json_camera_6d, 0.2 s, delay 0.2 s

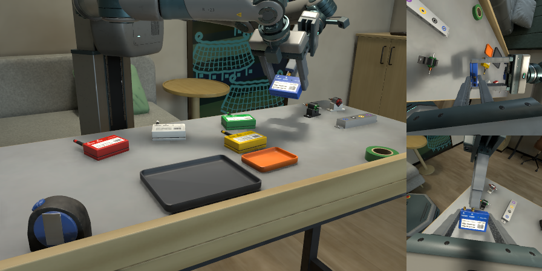R 228 -142 956, 35 53 77, 83 20 -52, 79. L 241 -176 976, -44 82 -37, -23 -50 -83, 22. Camera 1095, 0 -94 -34
{"right": {"position": [0.228, -0.142, 0.956], "rotation": [0.430, -0.824, 0.370, 0.832, 0.202, -0.516], "gripper": 0.079}, "left": {"position": [0.241, -0.176, 0.976], "rotation": [0.866, 0.283, -0.413, -0.232, -0.504, -0.832], "gripper": 0.022}}

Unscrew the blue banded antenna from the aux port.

{"right": {"position": [0.228, -0.143, 0.956], "rotation": [0.430, -0.824, 0.370, 0.832, 0.203, -0.516], "gripper": 0.065}, "left": {"position": [0.241, -0.177, 0.977], "rotation": [0.715, 0.072, -0.695, -0.542, -0.572, -0.616], "gripper": 0.000}}
